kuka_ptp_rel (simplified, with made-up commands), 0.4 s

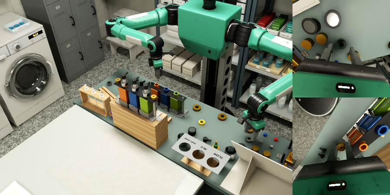R joints 91 32 -85 117 -87 94 -54, 472 -74 148, 0 1 -100, 65 76 0, 23. L joints 107 81 -119 104 -90 78 -7, 499 522 48, 1 0 -100, -50 -87 0, 52. Torso joints 620. Base. Camera 1535 810 1162, -56 -52 -65, -64 77 -7

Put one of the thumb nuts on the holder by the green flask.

R: PTP_REL {A1 1.29, A2 -12.10, A3 1.80, A4 -10.81, A5 0.75, A6 1.74, A7 -31.09}
R: GRIP(17.4)
L: PTP_REL {A1 0.02, A2 0.03, A3 0.02, A4 0.10, A5 -0.05, A6 0.03, A7 0.07}
